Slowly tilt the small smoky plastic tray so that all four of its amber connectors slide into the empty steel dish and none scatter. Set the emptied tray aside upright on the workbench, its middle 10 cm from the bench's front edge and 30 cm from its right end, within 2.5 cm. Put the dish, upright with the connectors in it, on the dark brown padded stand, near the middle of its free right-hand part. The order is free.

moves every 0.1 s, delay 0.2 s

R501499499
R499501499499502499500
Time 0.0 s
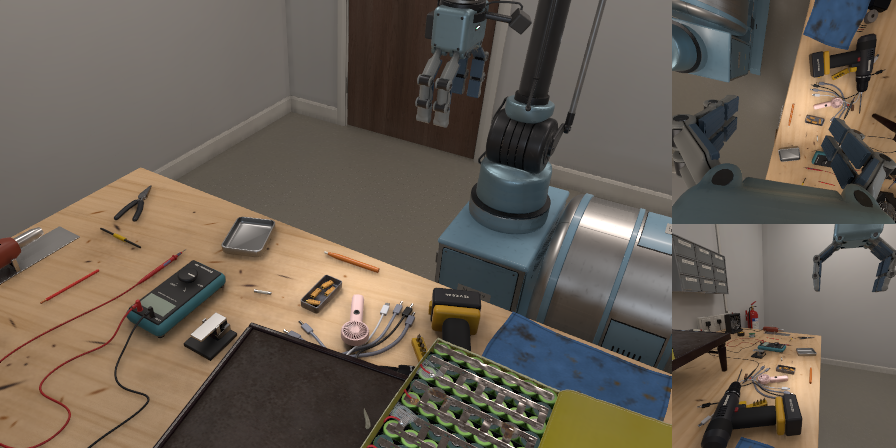C535 R541591459500600500446500416120

R497504499498505498497
R493509498497509495500
R489513497495512493496
R486517497494515492500
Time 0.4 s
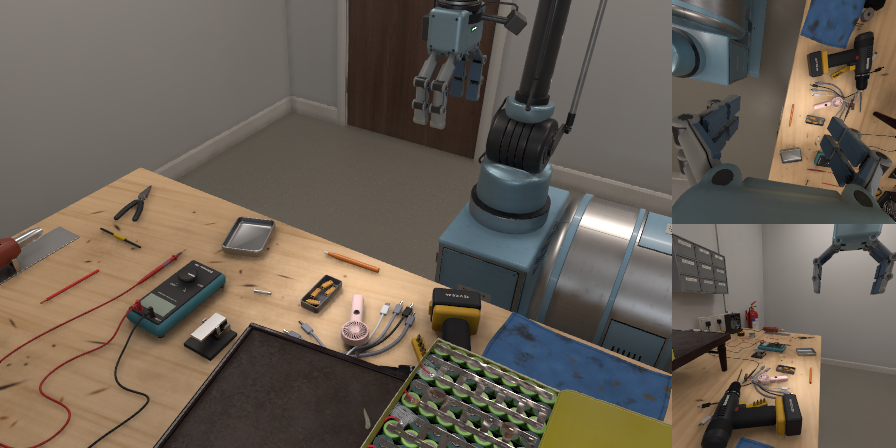C535 R540592459502600498442499418117

R485519498493516492493
R484521497492516493500
R483522498491517494493
R483524498491517494500
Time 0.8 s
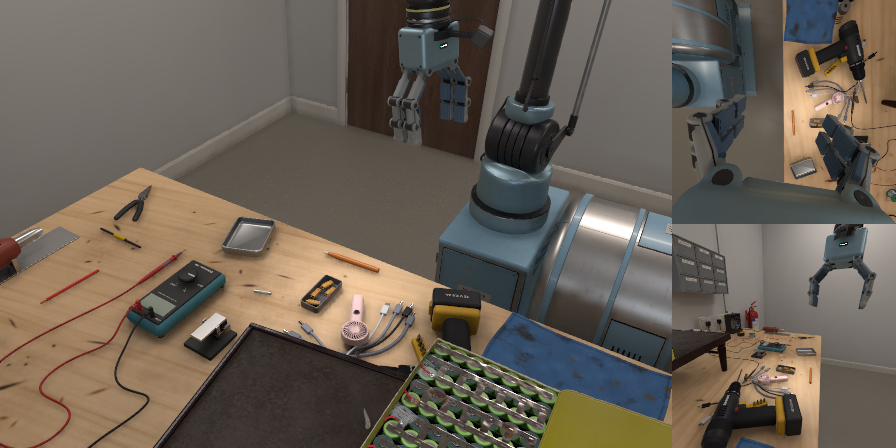C535 R534600458512598487426500433105

R483525498491516494492
R483525498491516495500
R483526498490516496492
R482527498490516497500
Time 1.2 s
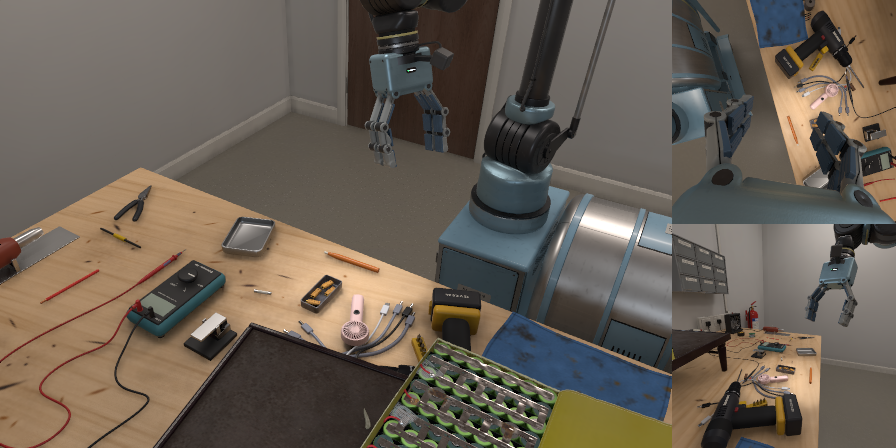C535 R526611457516594471412500453091

R482527498490516497493
R483527498490517497500
R483527498489517498494
R483527498489516499500
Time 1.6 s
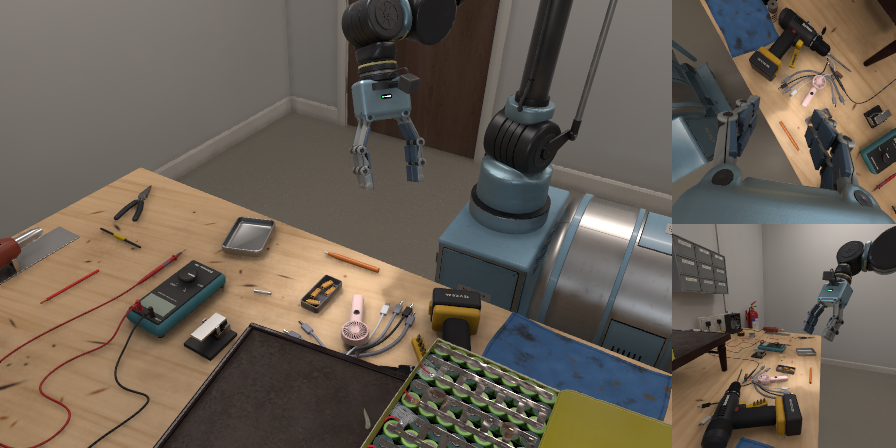C535 R518622457512588453403500475076

R484526498489516500497
R485526497490517500500
R485525497490517501500
R485525496489516501500
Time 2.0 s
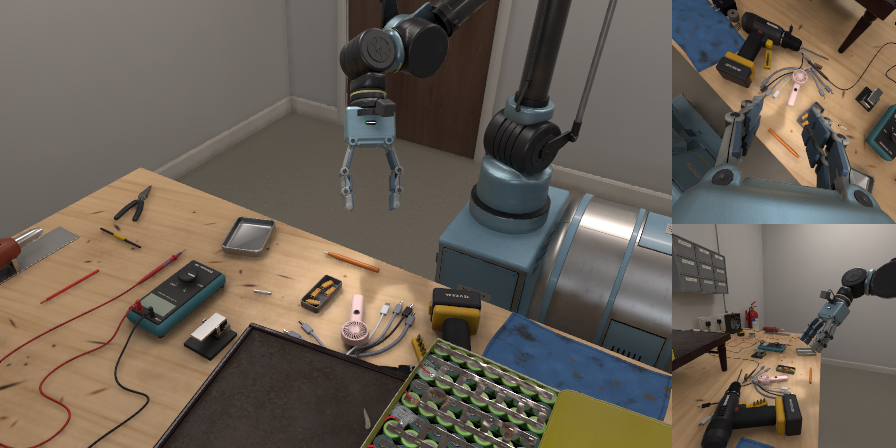C535 R511634456501578438400500499066

R487524496489516502500
R488522495490517503500
R489521495490517503497
R490520494490516504497
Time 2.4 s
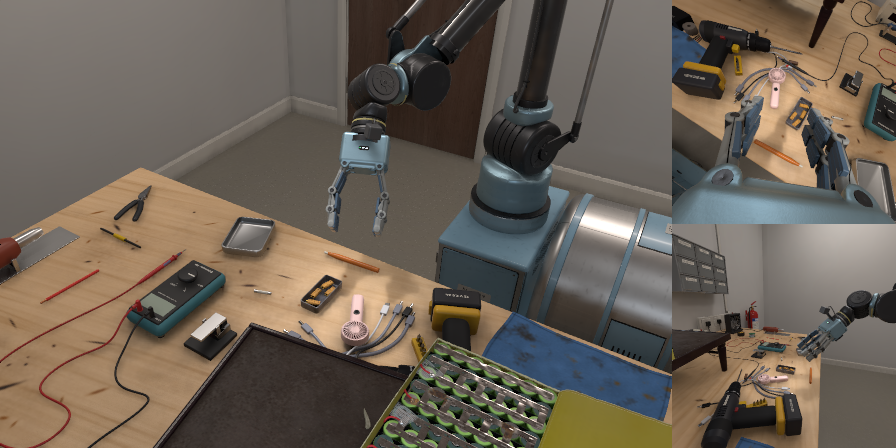C535 R504645455484568428403500523066

R491518493491516504497
R494514494492514504500
R496510495494511504500
R498506496496508503500
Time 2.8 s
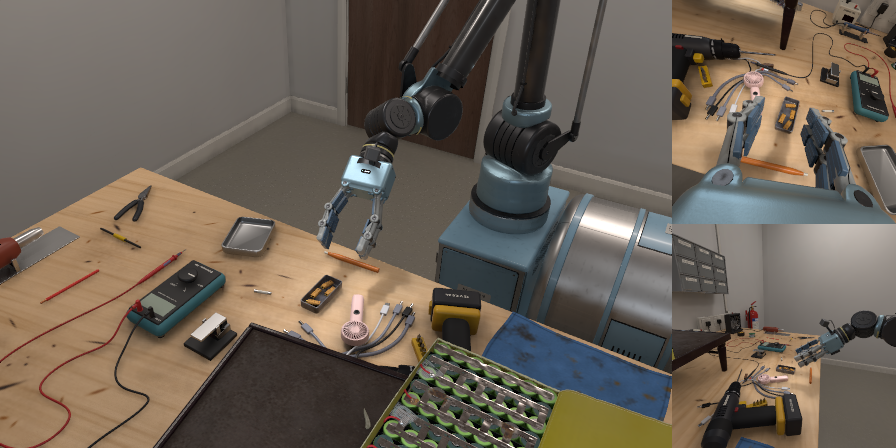C535 R500653452463555425411500545063

hold
R500501499500502500500
R500500499
R501500499500500500500
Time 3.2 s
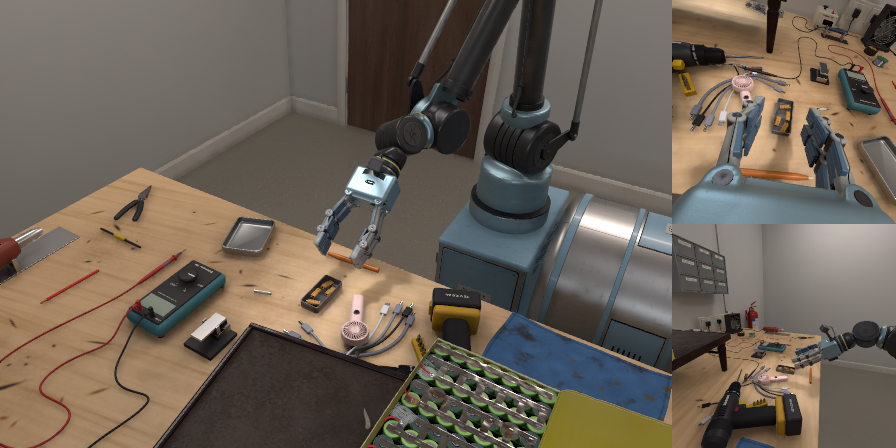C535 R499656451454550427415500553063

R501499499
R501499499
hold
hold
hold
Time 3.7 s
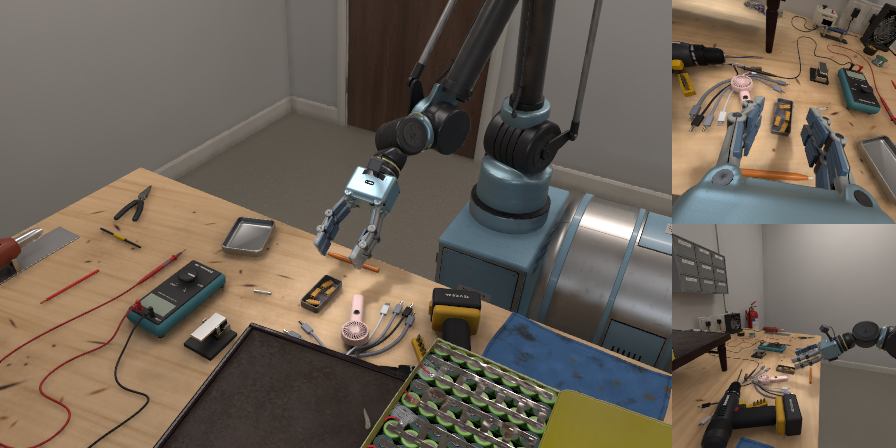C535 R498656451454550427415500553063

R502499498
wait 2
R501500499500500500488
R499503497
R496508494500499500486
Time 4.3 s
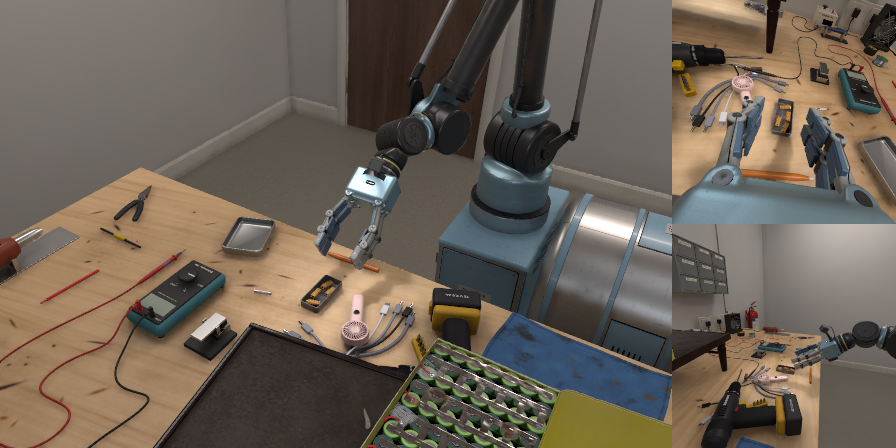C535 R499656451454550427415500553063

R493515490
R492520488501499500500
R494518489
R497512492
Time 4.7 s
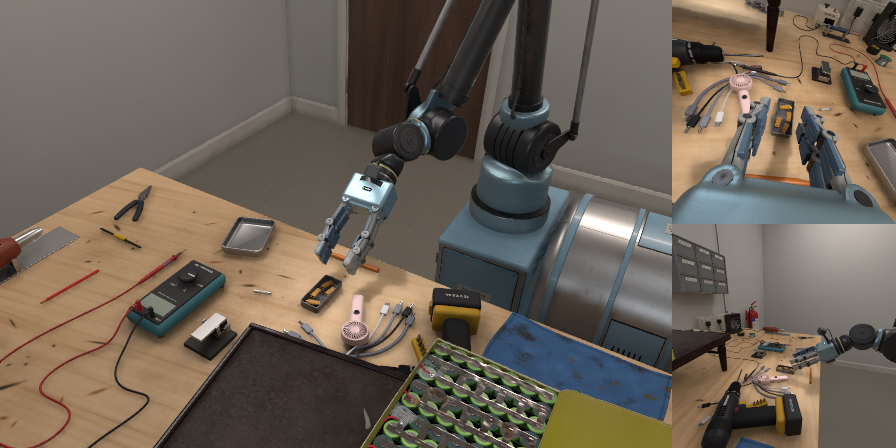C535 R497659449454550426415500553047

R499507495500500500500
R499504496
hold
hold
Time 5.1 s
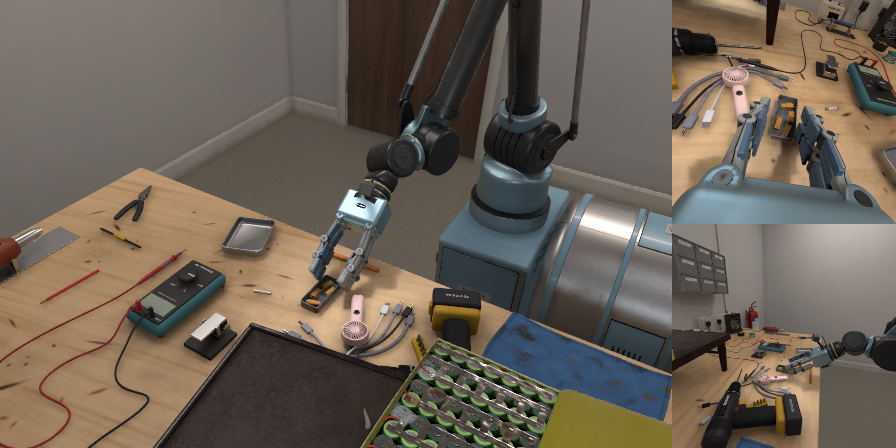C535 R495665446455550426415500552047

R501499499500500500488
hold
hold
hold
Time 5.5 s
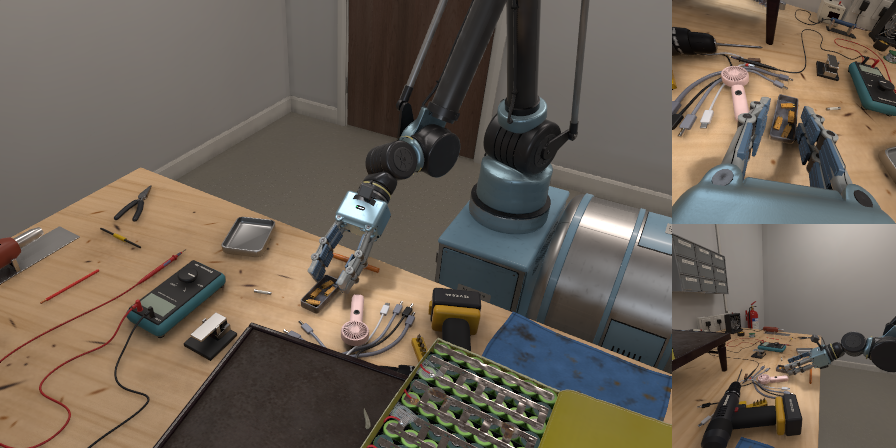C535 R494666445455550426415500552045

hold
hold
R500494501
R498488505
R492483514501499500500
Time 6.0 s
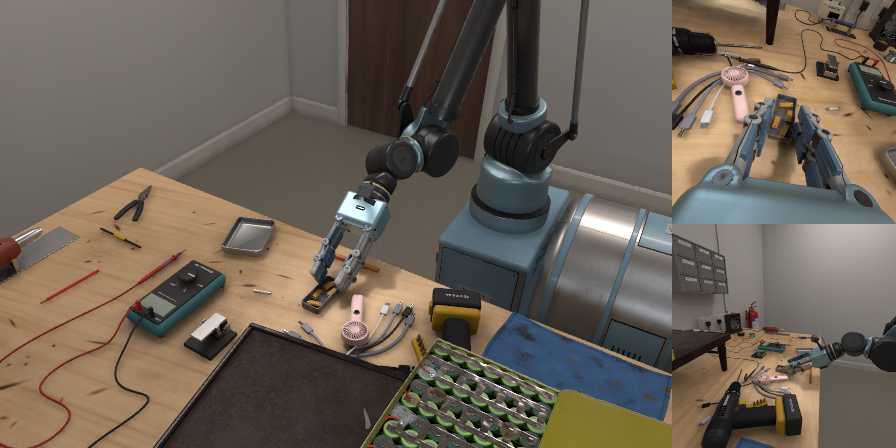C535 R494666445455550426415500552038

R484482524501498500500
R477483534503495499500
R472485539505492497500
R469486540508490496500
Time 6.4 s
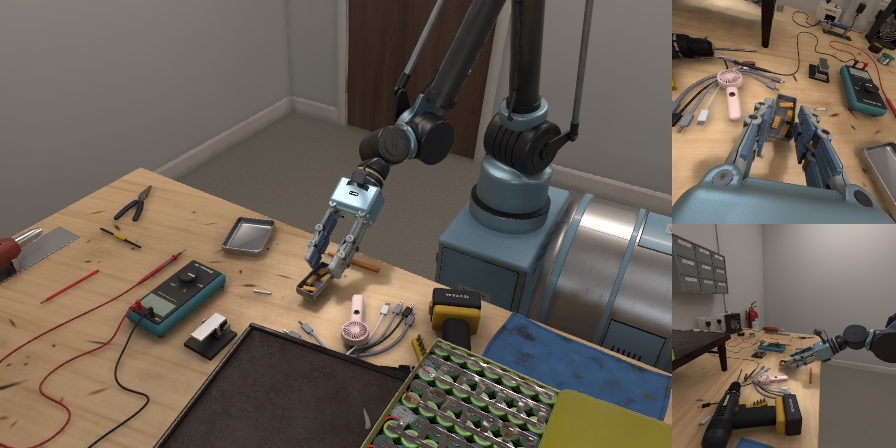C535 R491660451456551426414500551038

R467488540510489496500
R468489539512488496500
R468491537513488496500
R469492533514488496500
